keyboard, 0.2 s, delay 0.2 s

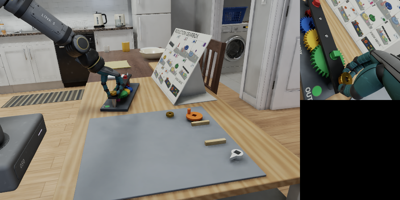R -156 286 777, -1 100 1, 89 0 46, 20, tips 12 23 104, 21 55 106, 6 56 105. Base. Camera 363, -2 39 92, 100 4 0

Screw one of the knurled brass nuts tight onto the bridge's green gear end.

> r1 e22 x15
